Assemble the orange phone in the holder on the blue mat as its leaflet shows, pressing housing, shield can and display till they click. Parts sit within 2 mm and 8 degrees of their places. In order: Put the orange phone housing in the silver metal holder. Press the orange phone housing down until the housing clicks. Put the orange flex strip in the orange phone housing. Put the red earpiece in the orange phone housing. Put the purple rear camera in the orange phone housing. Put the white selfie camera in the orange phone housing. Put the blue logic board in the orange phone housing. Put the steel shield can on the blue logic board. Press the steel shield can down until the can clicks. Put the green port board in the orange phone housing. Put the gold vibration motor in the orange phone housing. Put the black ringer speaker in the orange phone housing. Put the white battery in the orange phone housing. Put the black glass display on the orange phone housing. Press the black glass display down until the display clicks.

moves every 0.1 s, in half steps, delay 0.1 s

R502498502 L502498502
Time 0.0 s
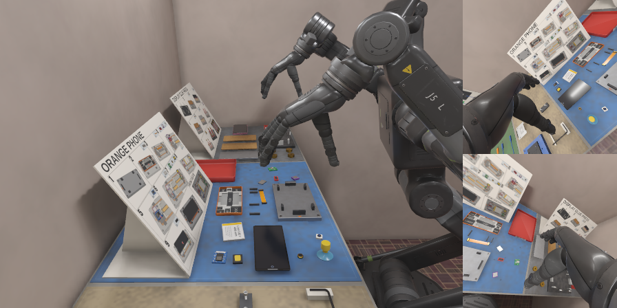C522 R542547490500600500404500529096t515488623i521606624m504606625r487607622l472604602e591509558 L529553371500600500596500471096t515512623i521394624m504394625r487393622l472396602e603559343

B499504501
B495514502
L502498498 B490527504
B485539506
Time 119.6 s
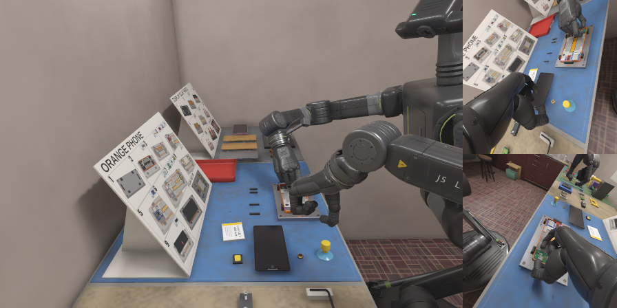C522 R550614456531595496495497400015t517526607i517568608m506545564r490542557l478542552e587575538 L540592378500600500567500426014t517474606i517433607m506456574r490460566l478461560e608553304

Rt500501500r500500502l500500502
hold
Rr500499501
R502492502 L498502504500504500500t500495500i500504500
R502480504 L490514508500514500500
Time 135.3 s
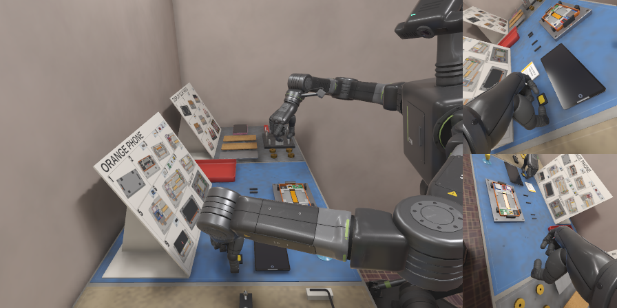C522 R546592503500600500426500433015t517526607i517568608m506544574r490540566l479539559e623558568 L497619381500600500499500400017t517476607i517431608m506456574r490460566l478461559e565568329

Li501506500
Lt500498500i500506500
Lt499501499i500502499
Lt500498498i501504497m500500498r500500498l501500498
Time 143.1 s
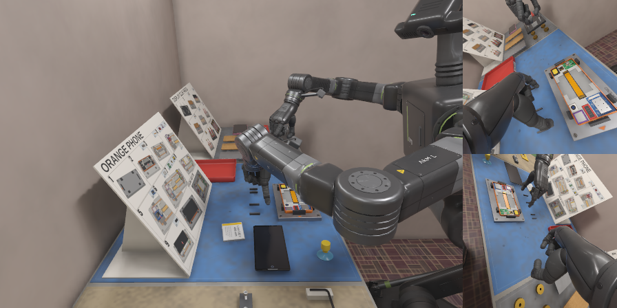C522 R547592503500600500426500433015t517526607i517568608m506544574r490540566l479539559e623558568 L520607436511599499501499400056t516501624i515404625m506456574r490460566l479461559e552565347

L434500417500492510500i500500501e519498469
L434502417500492510500
L440504425500494510500
L451508434498496508500
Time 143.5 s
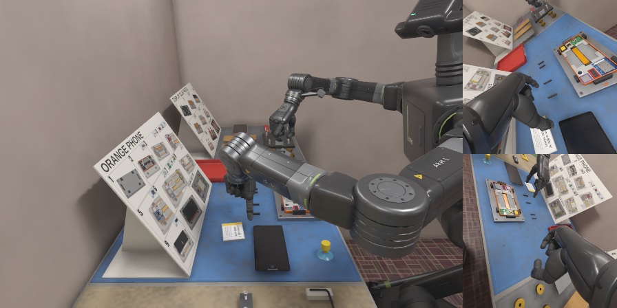C522 R546592503500600500426500433015t517526607i517568608m506544574r490540566l479539559e623558568 L506607420504600500505500400058t515503624i515403626m506456574r490460566l479461559e556564340

L464510450498498506500
L474510467
L485506483
L496502492
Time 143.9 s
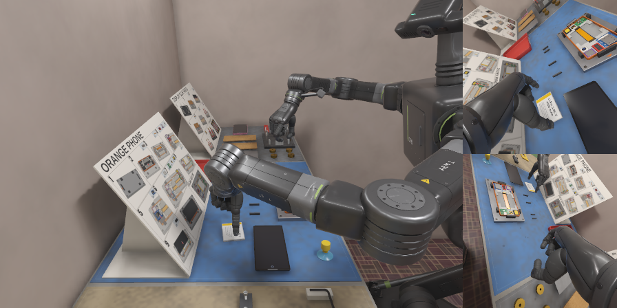C522 R546592503500600500426500433015t517526607i517568608m506544574r490540566l479539559e623558568 L497610409500600500507500400058t515503624i515403626m506456574r490460566l479461559e557566338

hold
hold
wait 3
L502498502
hold
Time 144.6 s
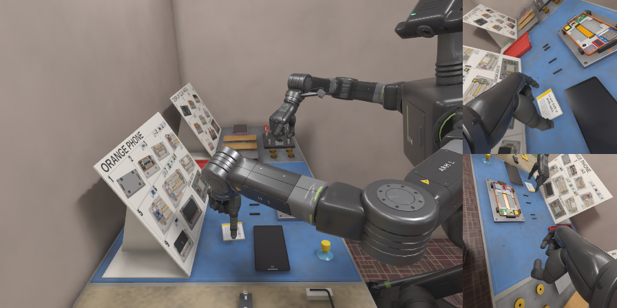C522 R546592503500600500426500433015t517526607i517568608m506544574r490540566l479539559e623558568 L496610408500600500507500400058t515503624i515403626m506456574r490460566l479461559e557566338

hold
hold
L502506502
L502514502
L502518500
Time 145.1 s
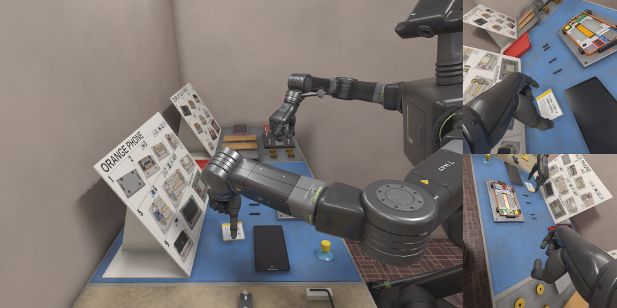C522 R546592503500600500426500433015t517526607i517568608m506544574r490540566l479539559e623558568 L496611408500600500507500400058t515503624i515403626m506456574r490460566l479461559e557566338

L502518500
L502512500
L502508500
L500502502
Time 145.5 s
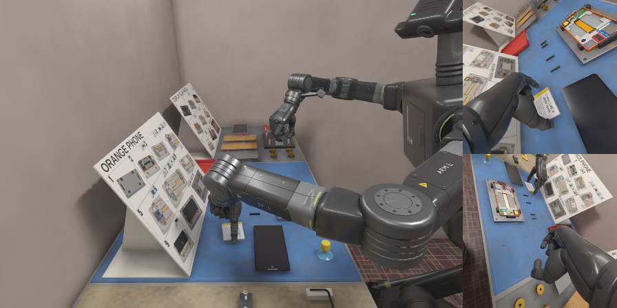C522 R546592503500600500426500433015t517526607i517568608m506544574r490540566l479539559e623558568 L496615408500600500507500400058t515503624i515403626m506456574r490460566l479461559e557568338

L500500506
L500498510
L503498514
L503498516i500499499
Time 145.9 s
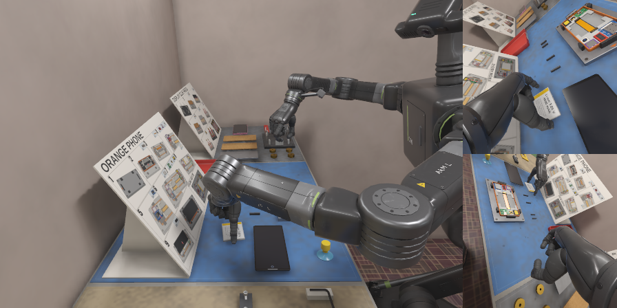C522 R546592503500600500426500433015t517526607i517568608m506544574r490540566l479539559e623558568 L496615409500600500507500400058t515503624i515404626m506456574r490460566l479461559e557568339

L503498516
L501498512e494494506
L500496508
L500494502
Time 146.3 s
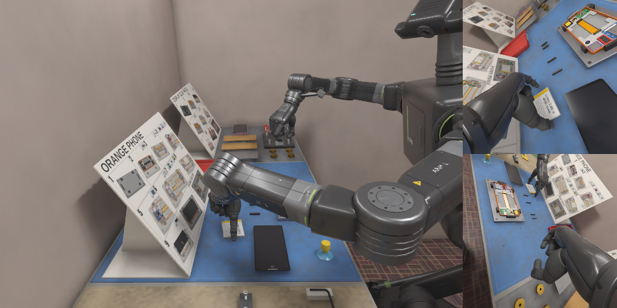C522 R546592503500600500426500433015t517526607i517568608m506544574r490540566l479539559e623558568 L496615412500600500507500400059t515504624i515403625m506456574r490460566l479461559e556568341

L502490498
L502482494
L504476494
L502480496
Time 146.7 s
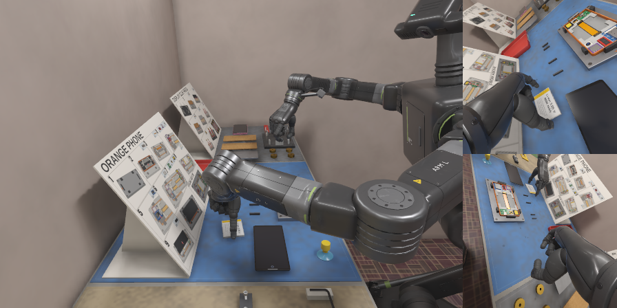C522 R546592503500600500426500433015t517526607i517568608m506544574r490540566l479539559e623558568 L496613412500600500507500400059t515503624i515403625m506456574r490460566l479461559e556567340

hold
hold
hold
L502494500500494500500t500494500i500508499
L502488502500484500500t500491497i500513491
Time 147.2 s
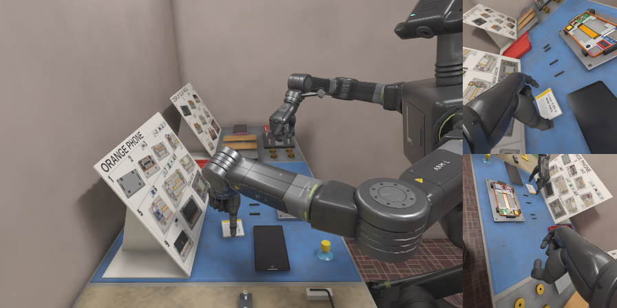C522 R546592503500600500426500433015t517526607i517568608m506544574r490540566l479539559e623558568 L496612411500600500507500400059t515503624i515403625m506456574r490460566l479461559e556566340

L502490502500466500500t500488491i500514487
L502496502500448500500t500490488i500505493
L502500500500434500500t500497495i500502495
L502500502500426500500t500497495i500500499
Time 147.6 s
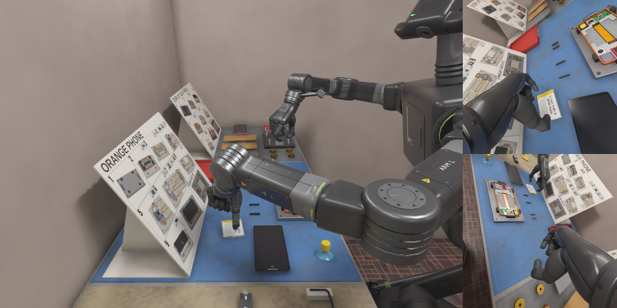C522 R546592503500600500426500433015t517526607i517568608m506544574r490540566l479539559e623558568 L496611412500600500534500406037t515489615i515417615m506456574r490460566l479461559e559564335

L502500502500424500500t499499498i500501497e513482481
L502500502500424502500t499498497
L502500502500424502500t500499498
L502502502502422500500
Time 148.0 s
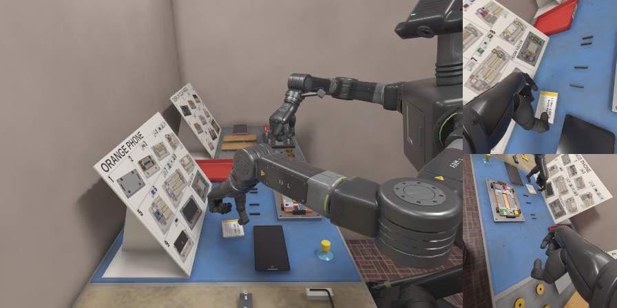C522 R546592503500600500426500433015t517526607i517568608m506544574r490540566l479539559e623558568 L496611412500600499572499430035t514488612i515418612m506456574r490460566l479461559e561562333

L500502502502422500500
L500504502500424500500
L502504502498432500500e474500537
L502506502500444500500
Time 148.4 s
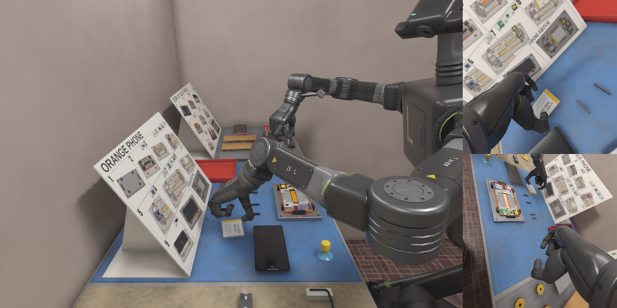C522 R546592503500600500426500433015t517526607i517568608m506544574r490540566l479539559e623558568 L496612412500600500597500476035t515487611i515418612m506456574r490460566l479461559e558563336

L502506502500460500500
L502508500500474500500
L500504500
hold
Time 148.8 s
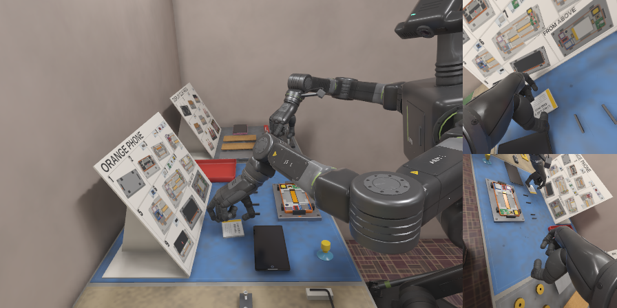C522 R546592503500600500426500433015t517526607i517568608m506544574r490540566l479539559e623558568 L496614412500600500600500507035t515487611i515418612m506456574r490460566l479461559e555563341

hold
hold
L502504500
L502510500
L504516500
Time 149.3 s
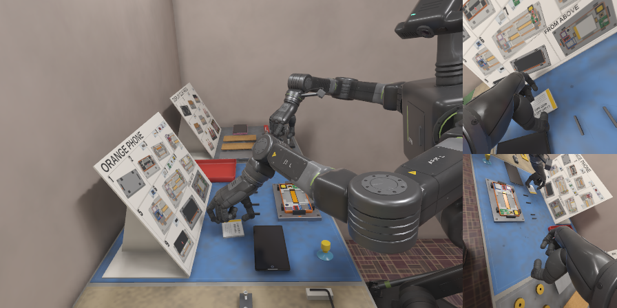C522 R547592503500600500426500433015t517526607i517568608m506544574r490540566l479539559e623558568 L496615412500600500600500508035t515487611i515418612m506456574r490460566l479461559e555564342

L502516500
L502514500
L502512498
L502508500
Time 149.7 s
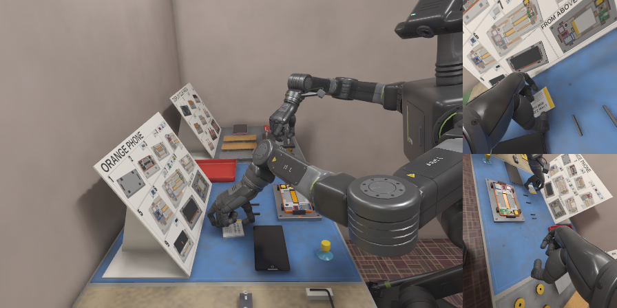C522 R546592503500600500426500433015t517526607i517568608m506544574r490540566l479539559e623558568 L496618412500600500600500508035t515487611i515418612m506456574r490460566l479461559e555565342

hold
Lt500501500i500501500
L502506498
Lt501496496i501506496
Lt501495496
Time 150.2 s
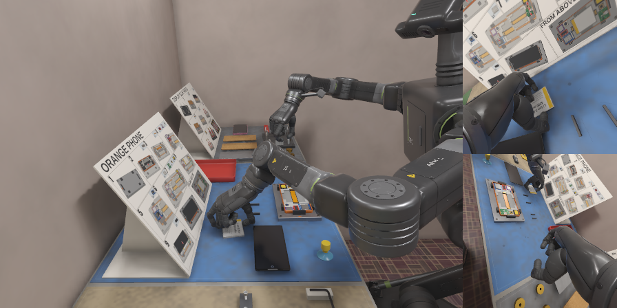C522 R547592503500600500426500433015t517526607i517568608m506544574r490540566l479539559e623558568 L496618412500600500600500508035t515488610i515419611m506456574r490460566l479461559e555566342

Lt500499500
Lt500499501i500502500
Lt500497501i501504500m500500498r500500498l500500498
Li500503500m500500497r500500497
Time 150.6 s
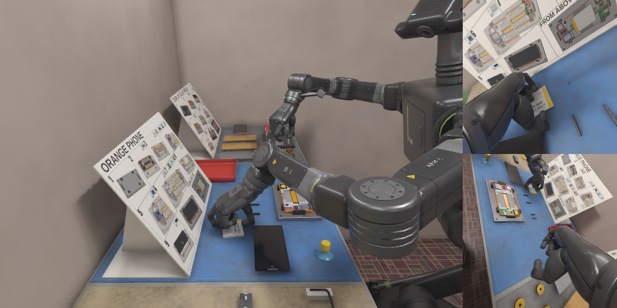C522 R547592503500600500426500433015t517526607i517568608m506544574r490540566l479539559e623558568 L496619412500600500600500508031t515486609i516422608m506456574r490460566l479461559e555566342

Lt500495499i500504499m500500497l500500497
Lm500500497r500500497
Ll500499498
Lm500500498r500499498
hold
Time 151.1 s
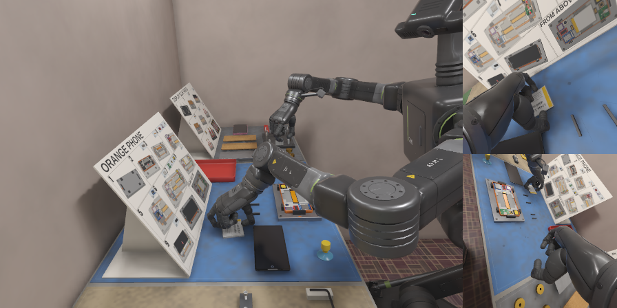C522 R547592503500600500426500433015t517526607i517568608m506544574r490540566l479539559e623558568 L496619412500600500600500508031t515485608i516422608m507456569r490460562l479460556e555566342

L502498500
L504490500
L508478504500502500500
L516468509500510500500
L527464515500520500500
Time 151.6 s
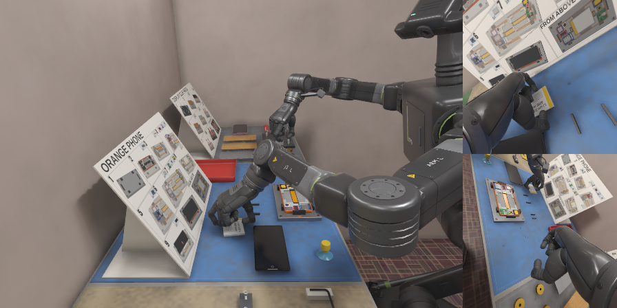C522 R546592503500600500426500433015t517526607i517568608m506544574r490540566l479539559e623558568 L497617413500600500600500507030t515485608i516422608m507456569r490459561l479460555e555565342

L533470516500534500500t501495499i501505499m500500498r500499498l500500498e509482482
L535478516500546500500e515484475
L531484517500552502500t501493499i501507498m500500497r499499497e517488473
L531486515500554502500t500492499m500499498l500499498
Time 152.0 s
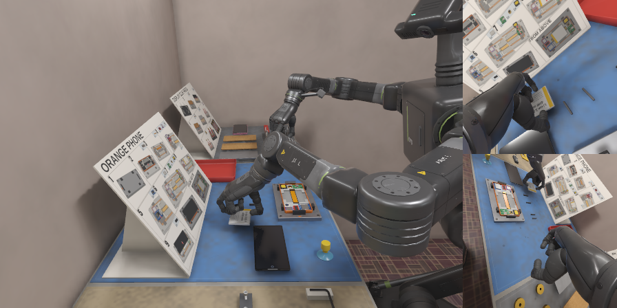C522 R547592503500600500426500433015t517526607i517568608m506544574r490540566l479539559e623558568 L503612416500600500598500482030t516485608i516422608m507456567r490458559l478460554e557562338

L529490515500556500500i501508498m500499498r500499498
L529488515500556500500m500499498r500499498
L527490515500556500500
L527490515502556502500
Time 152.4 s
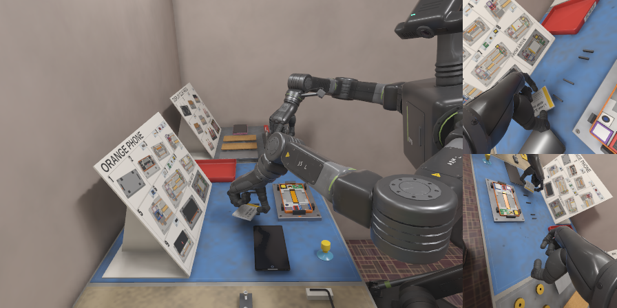C522 R546592503500600500426500433015t517526607i517568608m506544574r490540566l479539559e623558568 L508610419499600499584500446031t516485609i516422608m507455564r490457557l478459552e560561334

L525492513502556502500
L527494511500556500500
L527494513500556500500
L527494515502556500500e496498504
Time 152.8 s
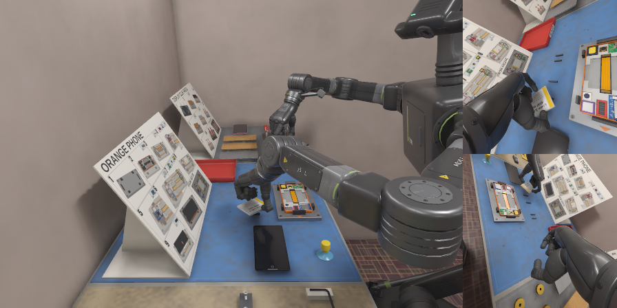C522 R546592503500600500426500433015t517526607i517568608m506544574r490540566l479539559e623558568 L513609422499600500557501418031t516485609i516422608m507455564r490457557l478459552e562561331

L525496515502556500500e494500506
L525496513500558500500
L525496513500558500500
L525496513502558502500
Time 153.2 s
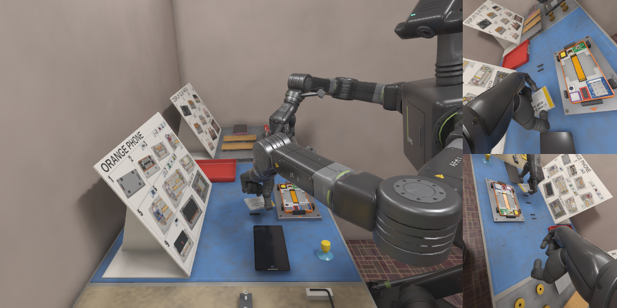C522 R546592503500600500426500433015t517526607i517568608m506544574r490540566l479539559e623558568 L519608425499600502516502401031t516485609i516422608m507455564r490457557l478459552e560562334

L525496513502556502500
L525496513500556500500
L527496513500556500500
L527498513500558500500e478504537
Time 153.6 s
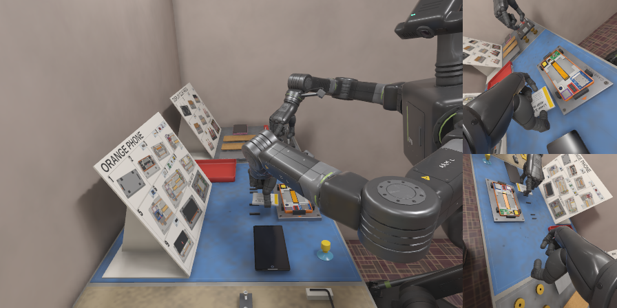C522 R546592503500600500426500433015t517526607i517568608m506544574r490540566l479539559e623558568 L523608428499600503482502402031t516485609i516422608m507455564r490457557l478459552e557564337

L525498513500556500500e478502539
L525498513500556500500e476502543
L525498513502556500500e476506545
L525498513502556500500
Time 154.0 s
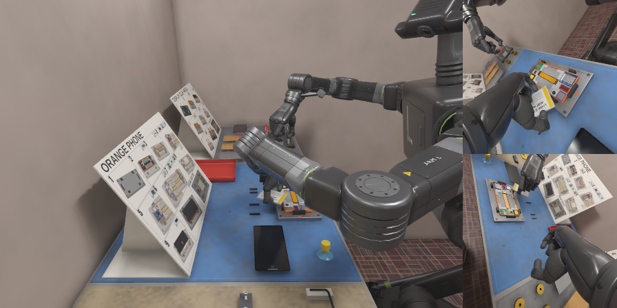C522 R547592503500600500426500433015t517526607i517568608m506544574r490540566l479539559e623558568 L528608431500600503446503416031t516485609i516422608m507455564r490457557l478459552e553565345

L525498515500556500500
L527500515500556500500
L527500515500556500500
L527500513500556500500e482498553
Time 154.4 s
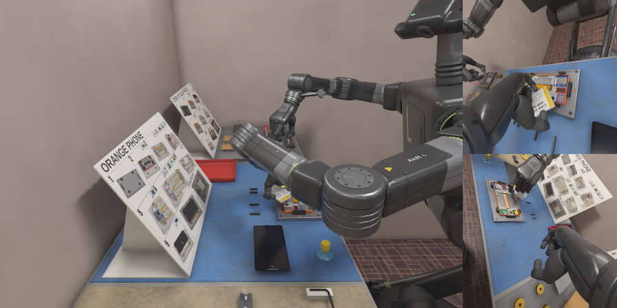C522 R546592503500600500426500433015t517526607i517568608m506544574r490540566l479539559e623558568 L533608434502600504418504444031t516485609i516422608m507455564r490457557l478459552e549566354

L527500515500556500500e483496555
L527500515500554500500e484496553
L527504513500550498500e488502551
L525504513500544498500e492502544
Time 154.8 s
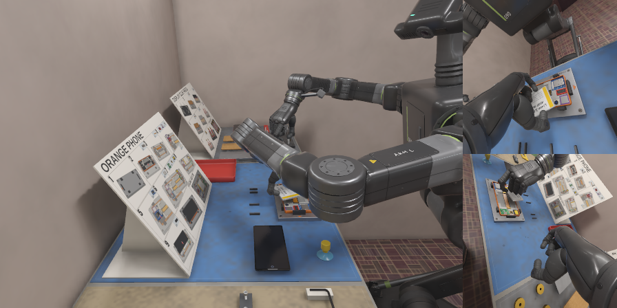C522 R547592503500600500426500433015t517526607i517568608m506544574r490540566l479539559e623558568 L538609437504600503402504483031t516485609i516422608m507455564r490457557l478459552e545566367

L525504511500536500500
L523506511500528500500
L518506507500518500500
L516508507500510500500
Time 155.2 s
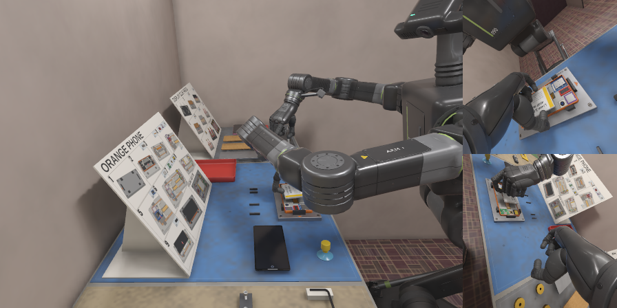C522 R547592503500600500426500433015t517526607i517568608m506544574r490540566l479539559e623558568 L542610439505600502400505503031t516485609i516422608m507455564r490457557l478459552e544566372

hold
hold
L502498498
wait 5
L502498496
hold
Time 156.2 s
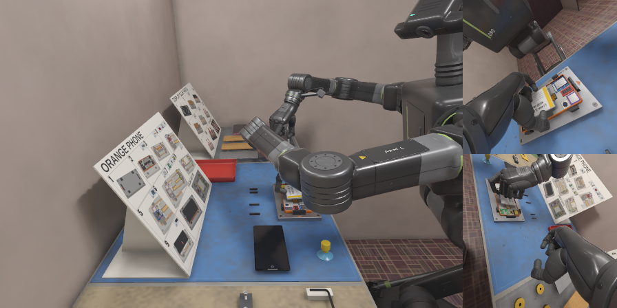C522 R547592503500600500426500433015t517526607i517568608m506544574r490540566l479539559e623558568 L544611440505600502400505505031t516485609i516422608m507455564r490457557l478459552e544567373

Lt500491498i501507499m500500499r500500499l500500499
hold
hold
L500502500494500502500e498490510
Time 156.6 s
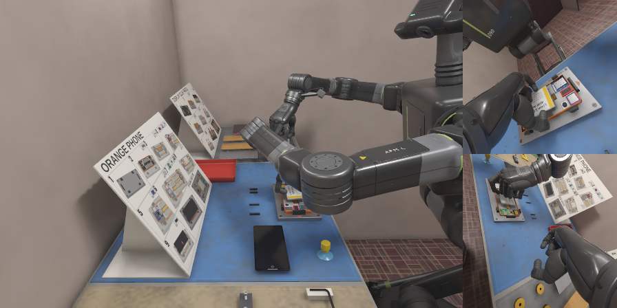C522 R547592503500600500426500433015t517526607i517568608m506544574r490540566l479539559e623558568 L544611440505600502400504505031t516484609i516422609m507455563r490457556l478459551e544567373

L500506502490502504500e497482518
L500508502492502504500
L502508500e496488506
L502506498
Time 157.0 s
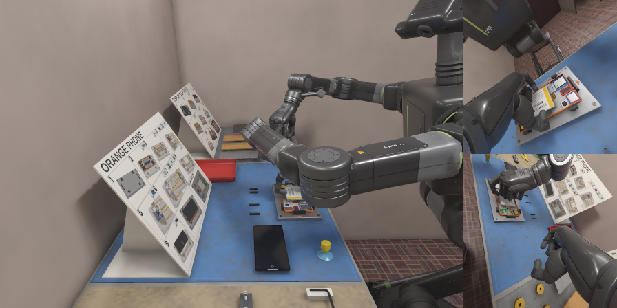C522 R547592503500600500426500433015t517526607i517568608m506544574r490540566l479539559e623558568 L543613440503600497400503506030t515484609i516422609m507455563r490457556l478459551e544565375

L500502498
L500500498
hold
L500498496
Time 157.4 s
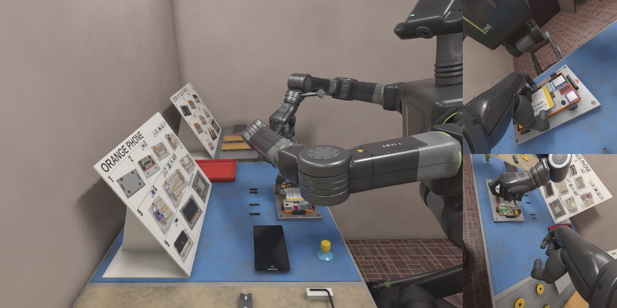C522 R546592503500600500426500433015t517526607i517568608m506544574r490540566l479539559e623558568 L543614440502600497400503506030t515484609i516422609m507455563r490457556l478459551e543564375

hold
L498498496
L500498496
L500500496498500504500
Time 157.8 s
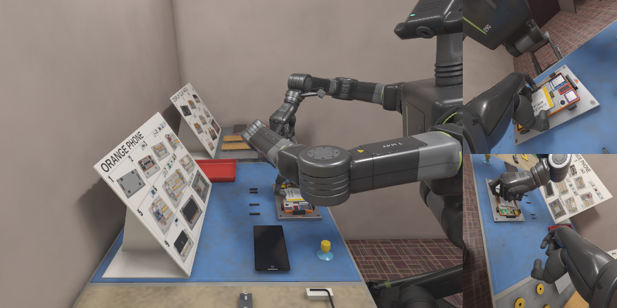C522 R547592503500600500426500433015t517526607i517568608m506544574r490540566l479539559e623558568 L543614440502600497400503506030t515484608i516422609m507455563r490457556l478459551e543564375

L502502498496500508500t501494498i501506498
Lt500498500i500502500
Lt500501501i500500501
Lt500502502i500499502
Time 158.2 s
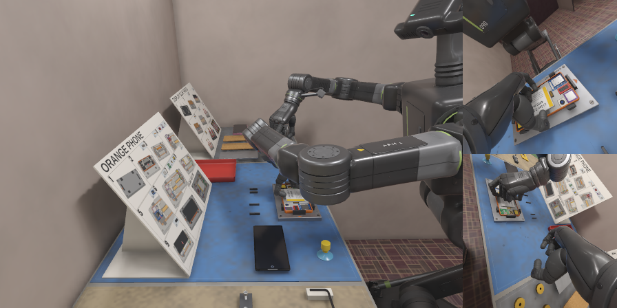C522 R547592503500600500426500433015t517526607i517568608m506544574r490540566l479539559e623558568 L543614440499600495400499506030t516484608i516421609m507455563r490457556l478459551e543564375

L504500498t500502502
hold
Li500498501
Lt499501501
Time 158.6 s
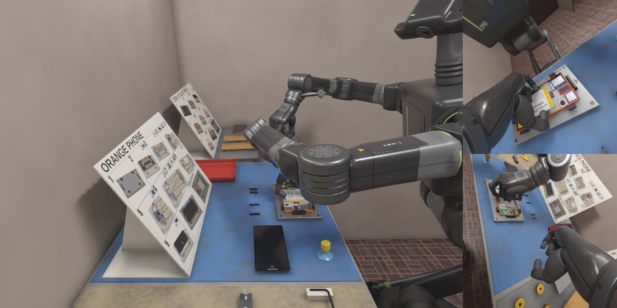C522 R547592503500600500426500433015t517526607i517568608m506544574r490540566l479539559e623558568 L543614440499600496400499506030t515484610i516422611m507455563r490457556l478459551e543564375

Li499497502
Lt499502502i500496502
L502498498
L502490498i500495501
L502478498t499503501
L502464498t499503500
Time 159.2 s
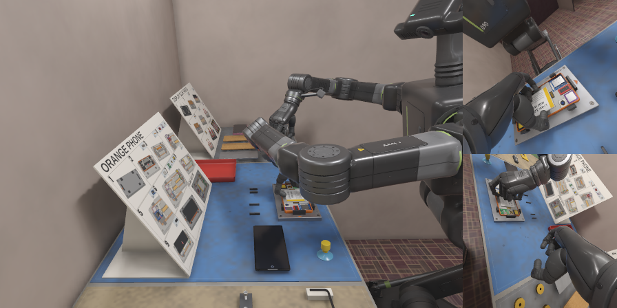C522 R546592503500600500426500433015t517526607i517568608m506544574r490540566l479539559e623558568 L543612440499600495400499506034t515486612i516418612m507455563r490457556l478459551e543563375

L502460498t500501499i499501499m500501505r500502503l500501501
L502462498m500502507r500502506l501502505
L502474498m500502508r500501505l501501504
L502486498m500500506r500500503l501501503
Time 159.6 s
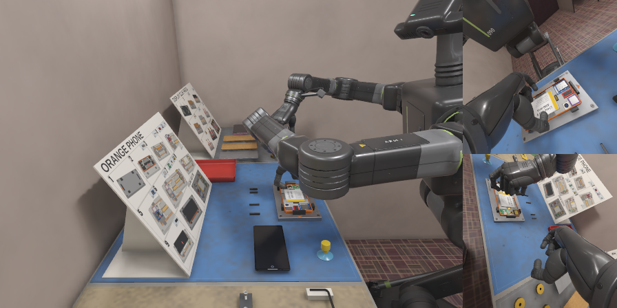C522 R547592503500600500426500433015t517526607i517568608m506544574r490540566l479539559e623558568 L543606440499600496400499506034t515487611i515419611m507457568r490459560l478460554e543561375

Lt500501500m500499504r500500502l500500502
Lm500499503r500500502
Lr500500502l500500502
Lr500500502
Lt501502503i500497505m499500505l500500502
